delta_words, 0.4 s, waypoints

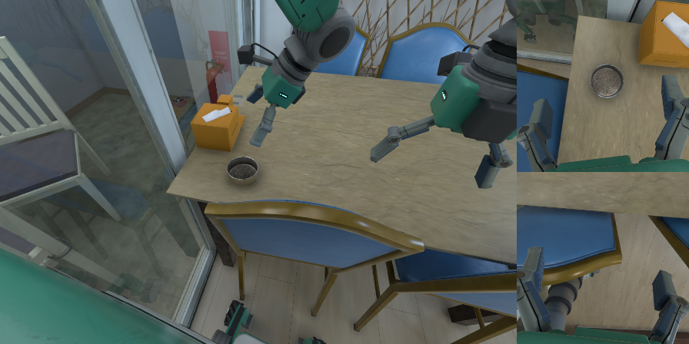R 241 229 207, 0 100 0, 93 0 -37, 116. L -15 280 401, -53 85 9, -8 -15 99, 116. Base. Camera 1240, 0 75 66, 100 0 0

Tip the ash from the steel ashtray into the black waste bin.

R right 1 near 1 tipaway 0 L right 7 down 71 away 2 tipnear 4 cw 22 tipleft 11 B500500500
